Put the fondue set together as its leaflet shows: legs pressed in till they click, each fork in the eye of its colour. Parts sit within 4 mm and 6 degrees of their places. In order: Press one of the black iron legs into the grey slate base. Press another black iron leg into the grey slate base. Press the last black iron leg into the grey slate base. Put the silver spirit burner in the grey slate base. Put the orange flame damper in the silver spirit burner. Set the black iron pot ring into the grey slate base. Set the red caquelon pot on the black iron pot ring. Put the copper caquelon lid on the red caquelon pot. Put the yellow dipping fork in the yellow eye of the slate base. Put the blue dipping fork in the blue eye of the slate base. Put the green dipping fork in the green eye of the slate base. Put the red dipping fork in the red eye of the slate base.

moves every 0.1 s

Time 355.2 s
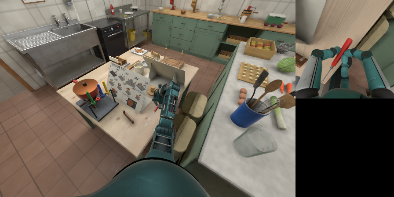C549 R519662373504600508586501448007t500479652i506504647m493504647e515627300 E509549

R461469483510488495500i483490487m516491487
R464471485511487495500
R466473487512486495500
R468475489513486496500
R469476489513487496500
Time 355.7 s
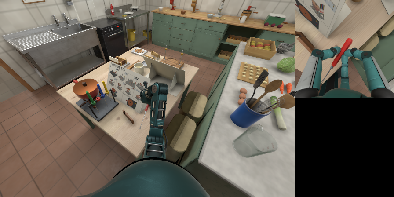C549 R501647366509595531595501470007t500479652i506504647m493504647e506634293 E509549

R470476490513487497500
R470475490513487498500
R471476491513487498500
R471476492513487499500
R470476493513486500500
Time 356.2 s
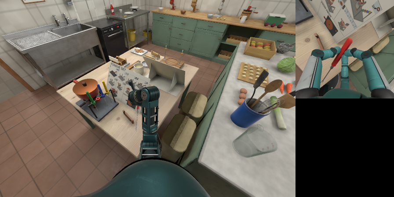C549 R486635362505585553600501491007t500479652i506504647m493504647e500637289 E509549

R471476493514487500500
R471475494514487501500
R470475495513487502500
R471476496513486502500
R471476498514486503500
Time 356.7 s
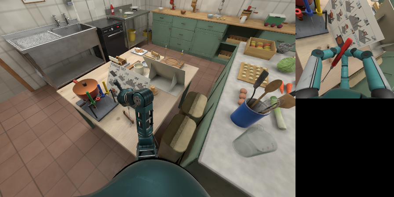C549 R468620360486567573598501518007t500479652i506504647m493504647e496638287 E509549

R471476499514487504500
R470475500513487505500
R471475501513487505500
R471476503513487505500
R471477504512487506500
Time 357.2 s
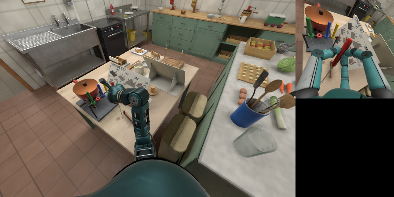C549 R452606360463546581591501541007t500479652i506504647m493504647e494637288 E509549

R471477506512486507500
R472477508512486508500
R471476509512487508500
R470475511511487508500
R466473513511487509500
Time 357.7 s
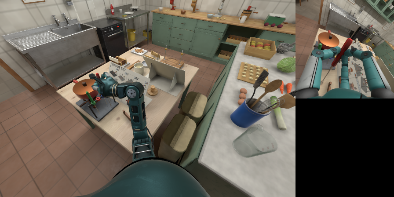C549 R436593365439522576578501562007t500479652i506504647m493504647e491633293 E509549

R463471514510488509500
R460469514508489508500
R460470514507491506500
R462483513505494505500
R467498512503497503500
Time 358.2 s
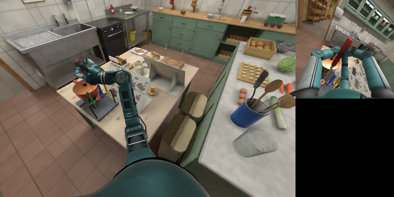C549 R415578372425504566566501575007t500479652i506504647m493504647e483623303 E509549

R479511507501498502500
R493517502
R500516500500500500500
R502510500
hold
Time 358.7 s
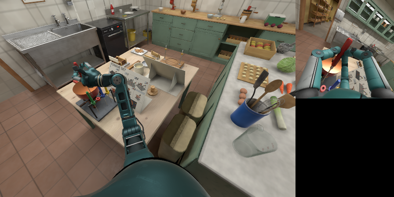C549 R410585374424502565565501576007t500479652i506504647m493504647e481625301 E509549

R500501500
hold
hold
hold
R504506504
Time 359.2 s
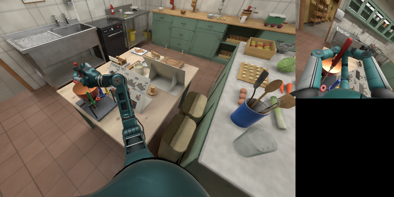C549 R410585374424502565565501576007t500479652i506504647m493504647e481625301 E509549

R507512508
R508515511
R508515511
R505517507
R502518502
